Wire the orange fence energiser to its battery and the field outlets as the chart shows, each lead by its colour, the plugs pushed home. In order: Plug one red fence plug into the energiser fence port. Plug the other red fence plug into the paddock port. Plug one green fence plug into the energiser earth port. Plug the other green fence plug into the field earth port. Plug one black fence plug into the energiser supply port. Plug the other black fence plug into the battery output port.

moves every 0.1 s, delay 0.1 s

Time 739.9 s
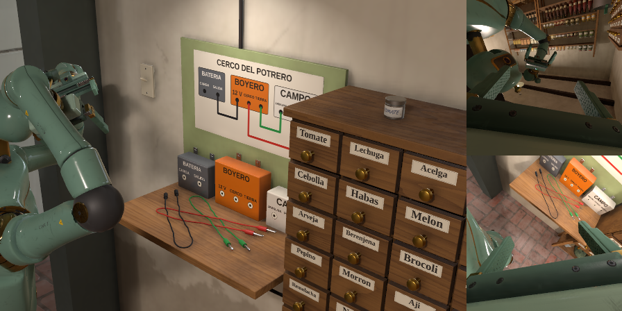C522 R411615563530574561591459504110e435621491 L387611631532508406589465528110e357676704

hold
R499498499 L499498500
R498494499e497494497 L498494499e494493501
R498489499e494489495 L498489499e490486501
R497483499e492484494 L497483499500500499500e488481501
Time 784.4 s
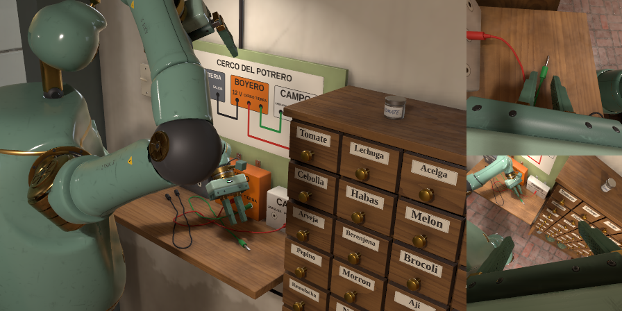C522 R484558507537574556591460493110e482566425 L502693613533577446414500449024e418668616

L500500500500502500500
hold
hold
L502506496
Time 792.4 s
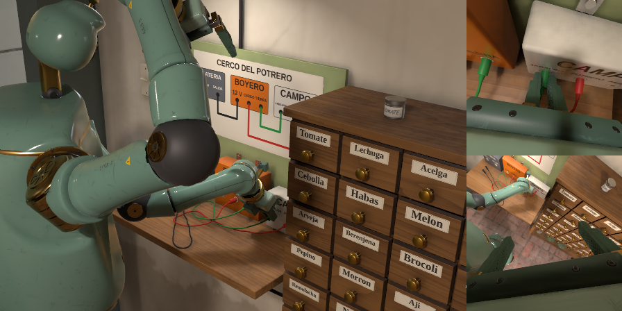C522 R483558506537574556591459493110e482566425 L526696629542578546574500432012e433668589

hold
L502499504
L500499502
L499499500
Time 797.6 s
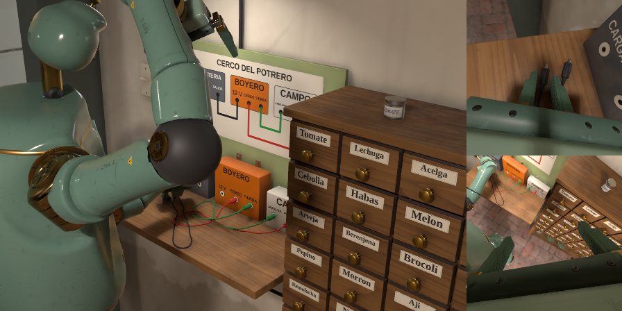C522 R484558507537574556591460493110e482566425 L444706680474579556591500542024e412677594

hold
L500499500500500500476
hold
hold
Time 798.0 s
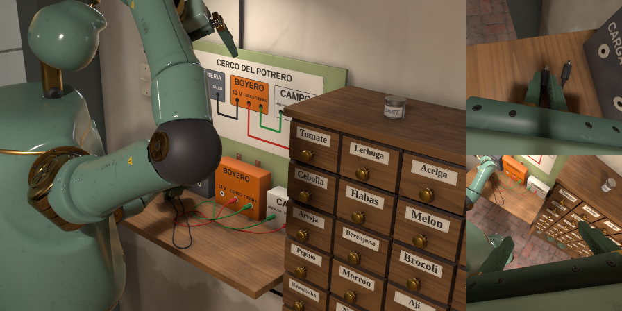C522 R484558507537574556591460493110e482566425 L444706680474579556591500542013e412677594

L500500500
L500499500
L501492499
L502484497500501499500
L506480494500505500500
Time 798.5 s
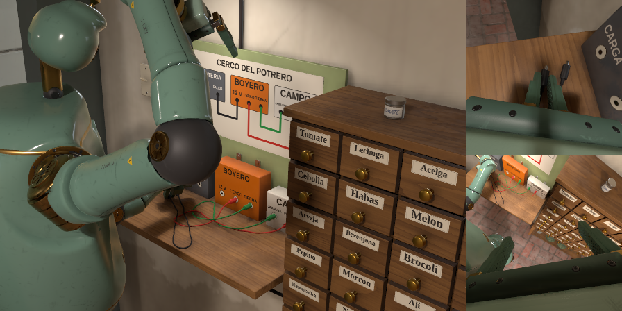C522 R484558507537574556591460493110e482566425 L444704680474579556591500541012e413677594

L510479491500510500500
L513481488500514500500
L516484486500517500500e490503495
L518487483500518500500e489504496
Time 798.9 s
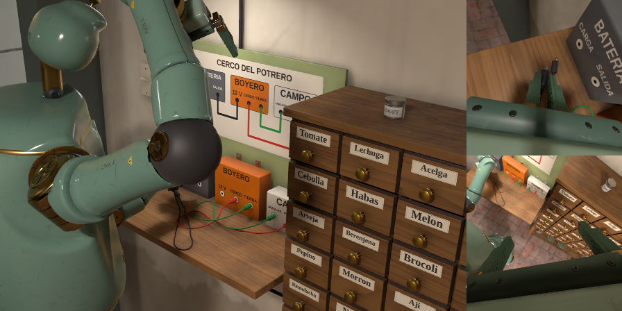C522 R484558507537574556591460493110e482566425 L449695676484579560597500526012e413677591

L521489482500519500500
L522492480499519500500
L524493479499520500500
L524496480500519500500
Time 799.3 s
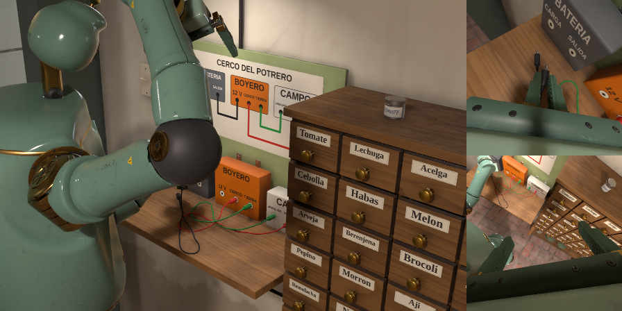C522 R484558507537574556591460493110e482566425 L458691668501579562600500498012e409678589

L524499481500519499500
L524501482499519499500
L523503483499519500500e489501507
L522505486499519500500
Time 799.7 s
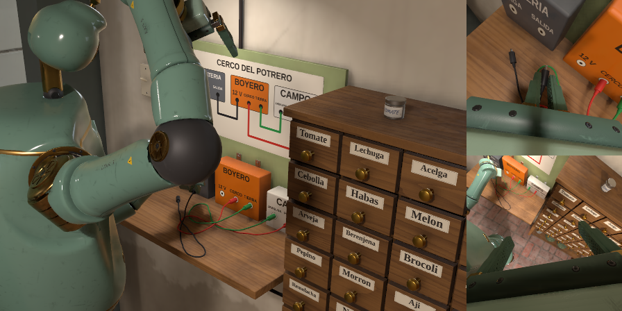C522 R484558507537574556591460493110e482566425 L469691660518579559595500470012e406679588

L520507489499519500500
L518509492499520499500
L516510495500519499500
L511509499500516500500
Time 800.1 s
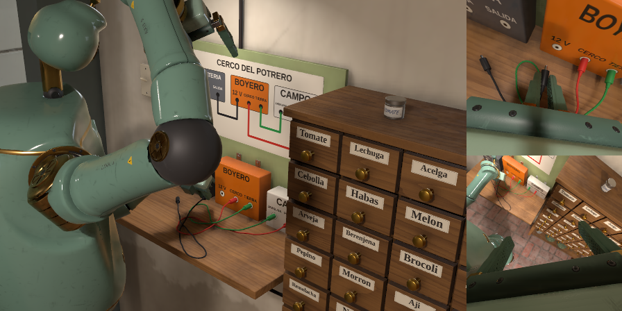C522 R484558507537574556591460493110e482566425 L477694656534579552583500445012e401679593

L507508501499512500500
L503504502499507499500
hold
hold
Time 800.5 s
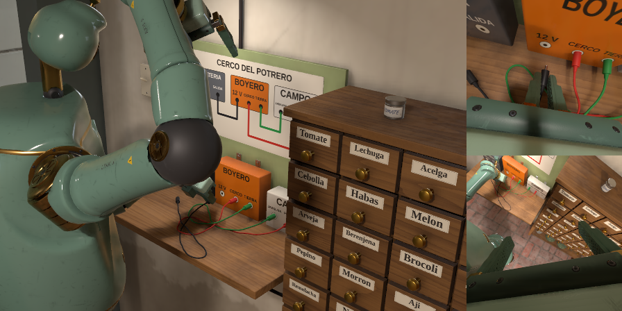C522 R484558507537574556591460493110e482566425 L480696656542579546574500433012e397679598

hold
L501499505
L503499510
L505499513500501500500
L506499513
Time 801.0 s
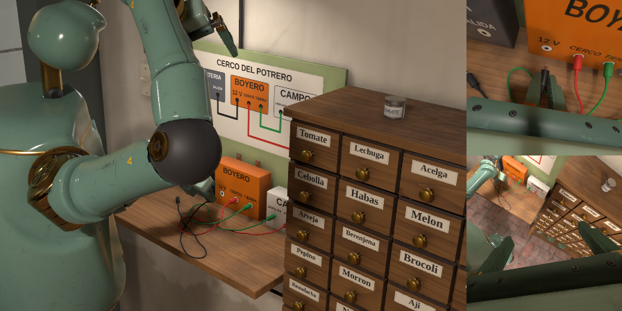C522 R484558507537574556591460493110e482566425 L481696658541579546574500433012e398678600

L507499512
L507498510
L506499507501500500500
L505500506
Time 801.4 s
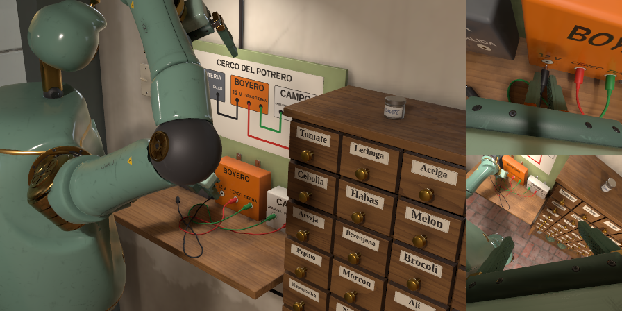C522 R484558507537574556591460493110e482566425 L484696663542579545574500432012e401677604

L506500506
L506500507
L505500506
hold
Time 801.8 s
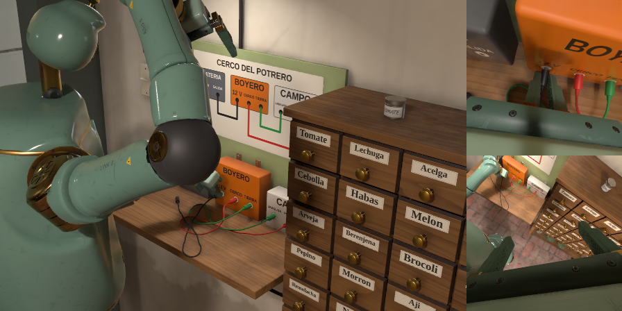C522 R484558506537574556591460493110e482566425 L485696665541579545573500432012e403676606

hold
L505500507
L507500508
L507500508
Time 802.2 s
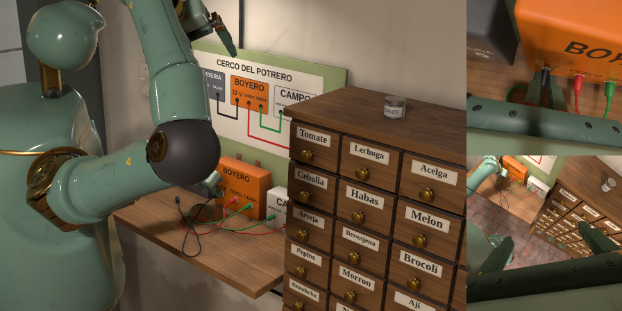C522 R484558506537574556591460493110e482566425 L486696666541579545573500432012e403676606

L507500509
hold
hold
hold
